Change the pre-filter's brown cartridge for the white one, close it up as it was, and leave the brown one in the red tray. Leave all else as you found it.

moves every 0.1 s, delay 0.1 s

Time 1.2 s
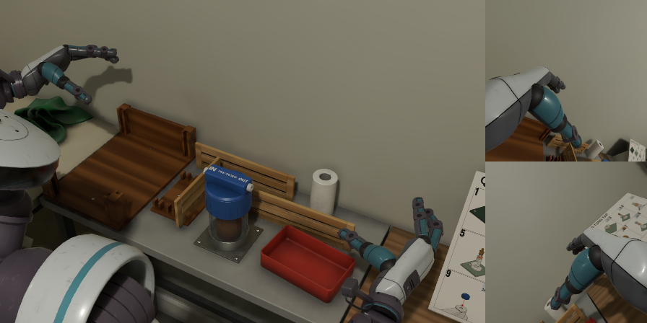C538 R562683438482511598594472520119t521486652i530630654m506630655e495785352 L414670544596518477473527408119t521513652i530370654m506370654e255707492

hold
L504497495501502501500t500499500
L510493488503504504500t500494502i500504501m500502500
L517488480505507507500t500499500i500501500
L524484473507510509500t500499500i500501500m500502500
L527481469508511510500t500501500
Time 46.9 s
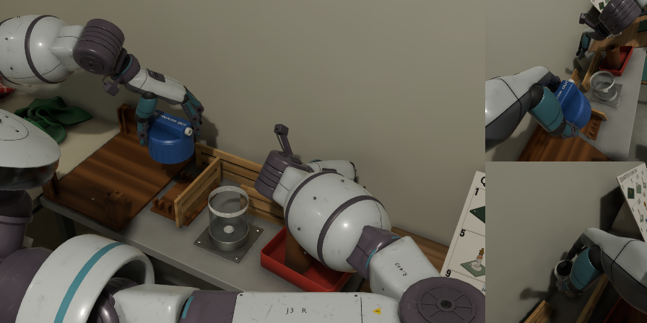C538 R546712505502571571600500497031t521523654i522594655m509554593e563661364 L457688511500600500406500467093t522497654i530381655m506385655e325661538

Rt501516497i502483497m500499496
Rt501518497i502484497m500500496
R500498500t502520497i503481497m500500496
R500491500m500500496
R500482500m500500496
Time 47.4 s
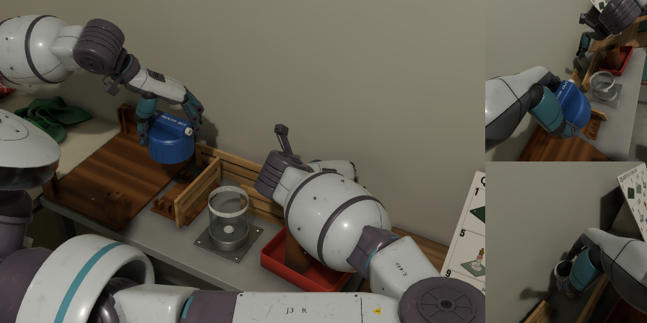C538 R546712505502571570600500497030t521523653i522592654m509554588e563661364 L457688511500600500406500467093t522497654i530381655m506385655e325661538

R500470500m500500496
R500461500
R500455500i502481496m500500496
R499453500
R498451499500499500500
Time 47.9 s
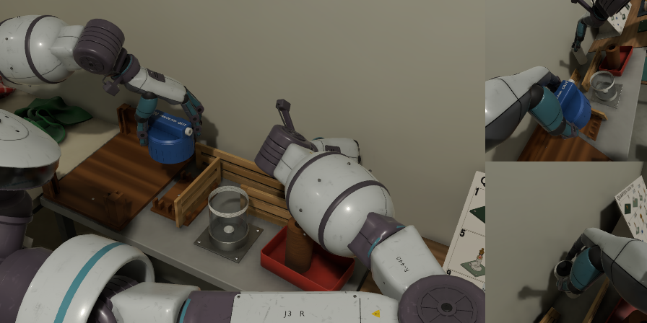C538 R546695505502571571600500497030t522523653i522592655m509554582e562657362 L457688511500600500406500467093t522497654i530381655m506385655e325661538

R495454499500497500500m500502498
R488466496500491500500
R480481493500484500500
R476492491501481500500
R475499491501481500500
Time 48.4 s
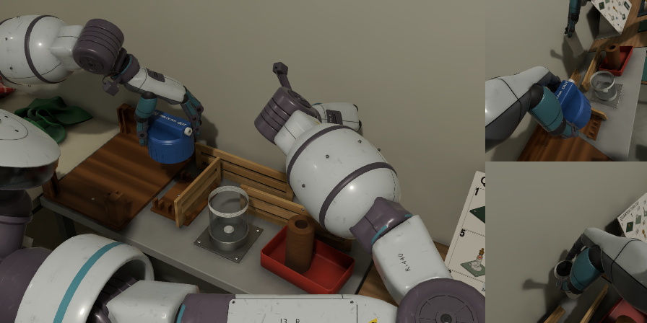C538 R541675503493571570599500510031t522523653i522592655m509556578e561656357 L457688511500600500406500467093t522497654i530381655m506385655e325661538

R475501491500481500500
R474501492500481500500
R475500492501481501500
R475500492501480501500
R475500492500480501500
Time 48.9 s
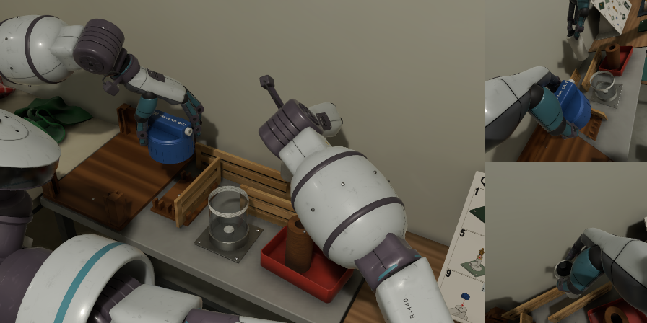C538 R526675498470571564590499543031t522523653i522592655m509556578e561669349 L457688511500600500406500467093t522497654i530381655m506385655e325661538

R474500492500481501500
R474500492500481501500
R474501493500480501500
R474501493500480501500
R474501493500481501500
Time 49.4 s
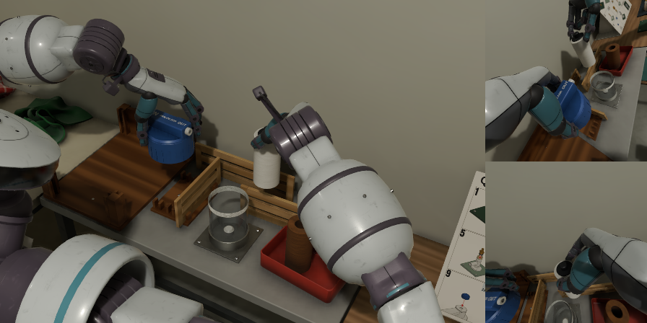C538 R511675494449571549569500572031t522523653i522592655m509556578e560676346 L457688511500600500406500467093t522497654i530381655m506385655e325661538

R474501493500481501500
R474500493500481501500
R476500493500481501500
R478502494500483501500
R485508496500489501500
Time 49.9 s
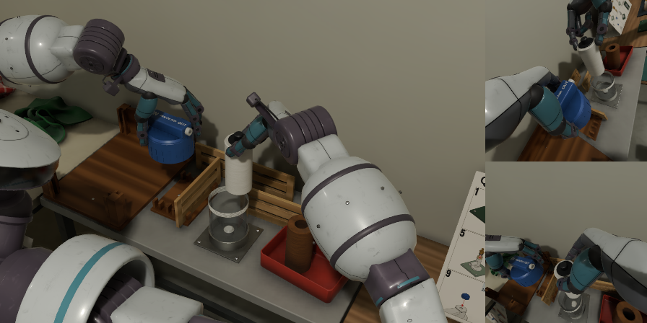C538 R496675489436571528540500592031t522523653i522592655m509556578e561674346 L457688511500600500406500467093t522497654i530381655m506385655e325661538

R493514498500495501500
R498511499500498501500
hold
hold
hold
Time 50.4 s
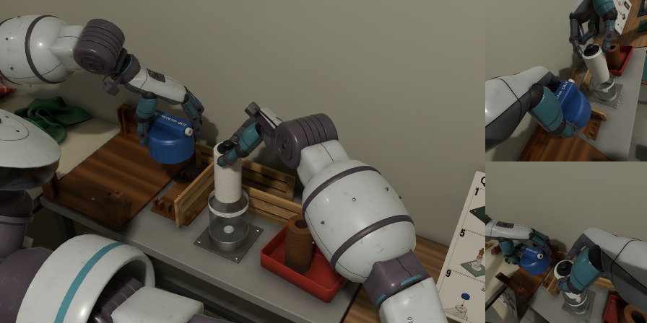C538 R492679487432570521530500595031t522523653i522592655m509556578e561674347 L457688511500600500406500467093t522497654i530381655m506385655e325661538

R499508500
R499517500
R500526500
R501531500
R500534500
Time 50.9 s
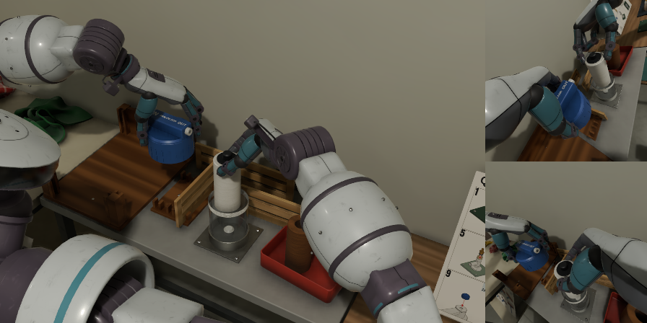C538 R492687488432570521530500595031t522523653i522592655m509556578e561677346 L457688511500600500406500467093t522497654i530381655m506385655e325661538

R499534500
R500530500
R500526500
R500520500
R500514499
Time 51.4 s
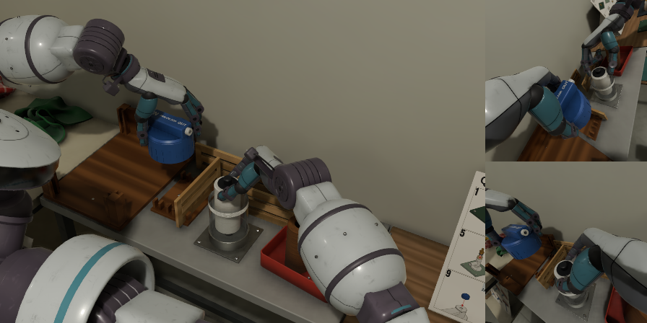C538 R492704488432570521530500595031t522523653i522592655m509556578e560684343 L457688511500600500406500467093t522497654i530381655m506385655e325661538

R500511499
R500510500e500498499
R500506500
hold
hold
